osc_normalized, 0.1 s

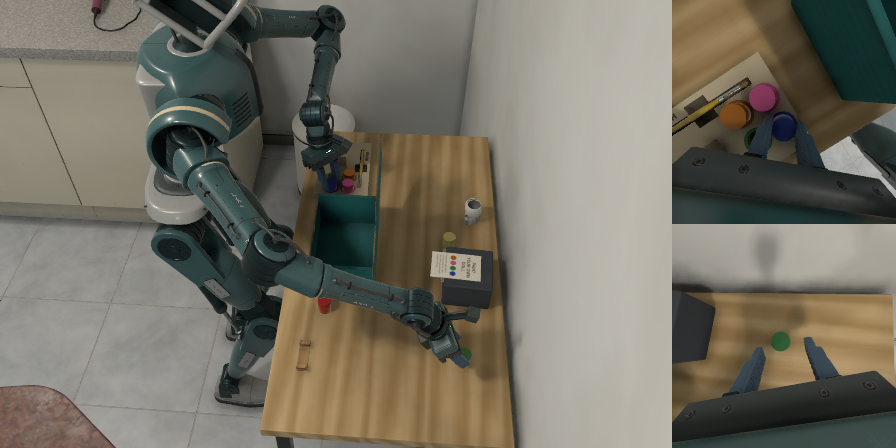R 606 -476 70, 48 11 -87, 21 -98 -1, 55. L 313 60 39, 17 -19 -97, -74 -67 0, 30. Base. Camera 407 -1286 1346, -4 67 -74, 100 3 -3

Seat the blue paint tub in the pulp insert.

[0.013, 0.019, -0.046, 0.000, 0.000, 0.000, 0.01, 0.000, 0.000, 0.000, 0.000, 0.000, 0.000, 1.00, 0.000, 0.000, 0.000]
